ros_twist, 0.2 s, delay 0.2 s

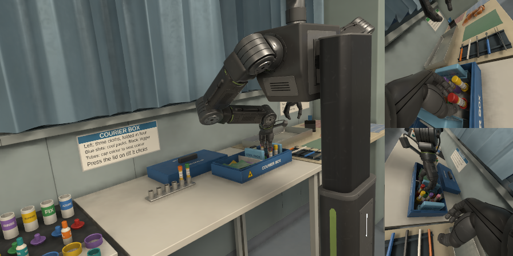R 301 -398 205, 0 1 -100, 70 72 0, 32, tips 13 17 105, 18 62 105, 4 62 105, -11 62 102, -23 63 92. L 308 -188 93, -1 -1 -100, -62 78 0, 25, tips 12 -20 105, 17 -58 106, 3 -58 105, -11 -57 102, -23 -58 92. Base. Camera -464 921 473, 76 -63 -19, -65 -75 -10

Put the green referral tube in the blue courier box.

right_twist: {linear: {x: 0.000, y: 0.000, z: 0.000}, angular: {x: 0.00, y: 0.00, z: 0.00}}
right_gripper: {position: 0.032}
right_thumb: {thumb_x: 0.000, thumb_y: 0.000, thumb_z: 0.000}
right_index: {index_x: 0.000, index_y: 0.000, index_z: 0.000}
right_middle: {middle_x: 0.000, middle_y: 0.000, middle_z: 0.000}
right_ring: {ring_x: 0.000, ring_y: 0.000, ring_z: 0.000}
right_little: {little_x: 0.000, little_y: 0.000, little_z: 0.000}
left_twist: {linear: {x: 0.006, y: 0.037, z: 0.101}, angular: {x: -0.03, y: -0.02, z: 0.04}}
left_gripper: {position: 0.026}
left_thumb: {thumb_x: 0.000, thumb_y: 0.000, thumb_z: 0.000}
left_index: {index_x: 0.000, index_y: -0.005, index_z: 0.000}
left_middle: {middle_x: 0.000, middle_y: -0.005, middle_z: 0.001}
left_ring: {ring_x: 0.000, ring_y: 0.000, ring_z: 0.000}
left_little: {little_x: -0.005, little_y: -0.003, little_z: 0.000}
cmd_vel: {linear: {x: 0.000, y: 0.000}, angular: {z: 0.00}}
